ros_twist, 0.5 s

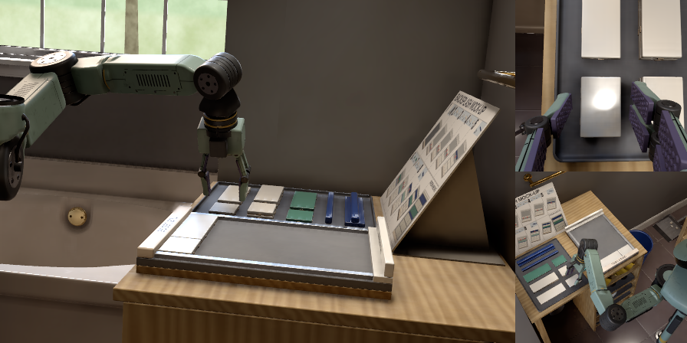R 660 191 54, 18 35 -92, 94 -35 4, 61. Base. Camera 378 -1171 360, 24 95 -19, 97 -23 7

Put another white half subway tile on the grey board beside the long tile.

twist: {linear: {x: 0.000, y: -0.001, z: -0.042}, angular: {x: 0.00, y: 0.00, z: 0.00}}
gripper: {position: 0.061}
cmd_vel: {linear: {x: 0.000, y: 0.000}, angular: {z: 0.000}}
